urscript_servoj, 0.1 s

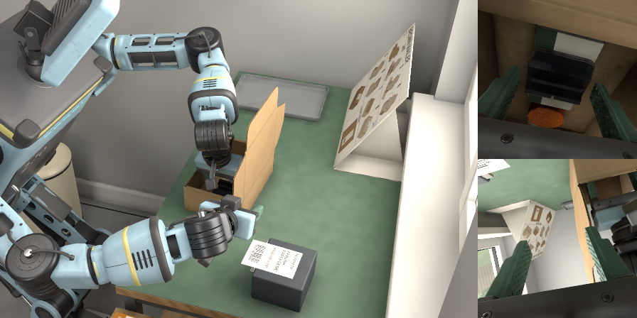R joints 115 29 -70 65 -49 64 -64, 661 -56 159, 2 91 -42, -100 2 -1, 59. L joints 134 20 -104 91 90 -95 -22, 549 125 36, 6 30 -95, -100 4 -4, 75. Torso joints 286. Base. Camera 980 -960 1046, -27 74 -62, 93 36 2
servoj([2.0028, 0.4993, -1.2133, 1.1305, -0.8556, 1.1257, -1.1223]) # right
rq_move(118) # right
servoj([2.3341, 0.3431, -1.8074, 1.5889, 1.5631, -1.6533, -0.3844]) # left
rq_move(80) # left
set_torso([0.286])
set_base([0.000, 0.000, 0.0000])

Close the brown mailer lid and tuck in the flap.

servoj([2.4016, 0.3643, -1.7440, 1.5876, 1.6217, -1.7296, -0.4160]) # left
